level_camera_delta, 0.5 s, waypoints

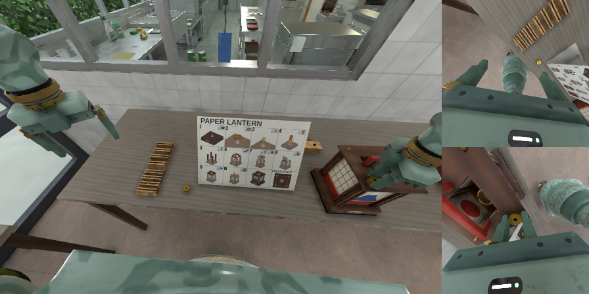R 448 388 200, 1 100 2, -40 2 -92, 26. L -338 282 251, 0 100 0, 87 0 50, 110. Base. Camera 1418, 0 77 64, 100 0 0

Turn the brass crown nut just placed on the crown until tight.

R500500500501615502491 L500500500 B500500500
